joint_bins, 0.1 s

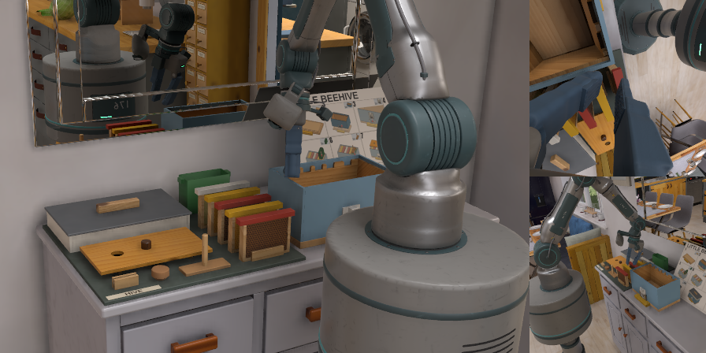R joints 7 33 112 9 51 -73, 464 -23 184, -26 16 -95, -82 49 31, 23. Torso joints 306. Base. Camera -911 869 748, 81 -48 -33, -50 -86 3

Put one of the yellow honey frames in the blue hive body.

123 131 123 126 134 122 65 128 128 128 128
